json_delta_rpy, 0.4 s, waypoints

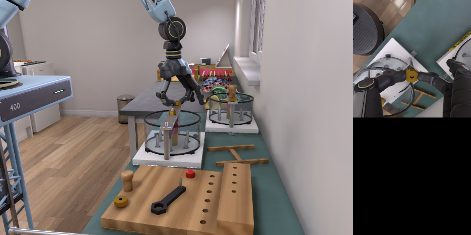R 543 343 142, 5 6 -100, 71 70 7, 22, tips 0 -24 157, 30 94 176, 0 21 159, -30 95 176. Camera 731 -689 406, -18 94 -29, 98 18 -1

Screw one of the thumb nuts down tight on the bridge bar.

{"arm": {"position": {"x": 1.7, "y": -1.2, "z": -1.2}, "rotation": {"roll": -0.3, "pitch": -0.2, "yaw": -44.2}, "grip": 0.05, "thumb": {"thumb_x": 0.0, "thumb_y": 2.1, "thumb_z": -1.0}, "index": {"index_x": 0.0, "index_y": 0.8, "index_z": 0.1}, "middle": {"middle_x": 0.0, "middle_y": -3.9, "middle_z": -1.0}, "ring": {"ring_x": 0.0, "ring_y": -0.4, "ring_z": 0.2}}}
